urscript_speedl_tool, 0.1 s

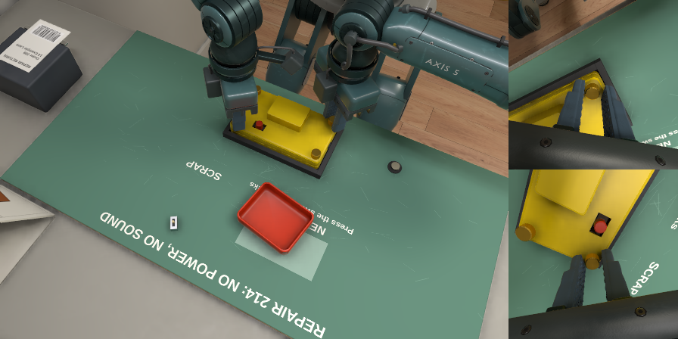R -28 557 407, 0 100 -1, 21 -1 -98, 21. L 137 556 405, 1 100 0, 38 0 -93, 21. Base. Camera 617, 0 88 48, 100 0 0

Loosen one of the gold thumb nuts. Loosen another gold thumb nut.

speedl(in_tool([0.000, 0.000, 0.000, 0.00, 0.00, 0.25]), a=5) # right
rq_move(207) # right
speedl(in_tool([0.000, 0.000, 0.000, -0.02, 0.00, 0.24]), a=5) # left
rq_move(206) # left
set_base([0.000, 0.000, 0.00])
